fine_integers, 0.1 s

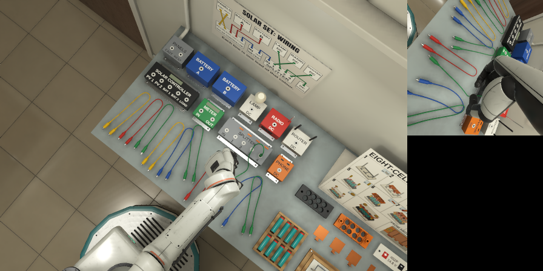R 623 8 105, 30 -48 -83, 11 88 -47, 10, tips 25 44 155, 25 90 157, 9 61 105, -14 57 94, -30 55 85. Base. Camera 496 43 1404, 12 11 -99, 71 -70 1
62342,827,10462,511,27271,-7068,1029,2459,4397,15504,2455,8972,15707,880,6141,10544,-1388,5701,9353,-3044,5515,8481,0,0,0

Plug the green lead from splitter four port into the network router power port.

60873,809,9681,-180,28857,-6717,1042,2464,4404,15504,2502,8953,15640,865,6167,10585,-1390,5702,9354,-3023,5525,8459,-3,14,0
